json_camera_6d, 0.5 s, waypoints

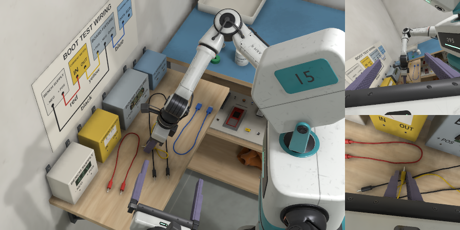R -81 108 1774, -36 53 77, 28 -73 63, 21. L -1 147 1231, 17 -70 70, 93 34 11, 128. Camera 1427, -1 -66 -75
{"right": {"position": [-0.081, 0.108, 1.774], "rotation": [-0.890, -0.442, -0.115, 0.279, -0.725, 0.630], "gripper": 0.021}, "left": {"position": [-0.001, 0.147, 1.231], "rotation": [0.309, -0.632, -0.711, 0.935, 0.339, 0.106], "gripper": 0.128}}

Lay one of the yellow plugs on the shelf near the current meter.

{"right": {"position": [-0.081, 0.105, 1.770], "rotation": [-0.890, -0.441, -0.112, 0.279, -0.725, 0.630], "gripper": 0.000}, "left": {"position": [-0.001, 0.147, 1.231], "rotation": [0.309, -0.632, -0.711, 0.935, 0.338, 0.106], "gripper": 0.128}}
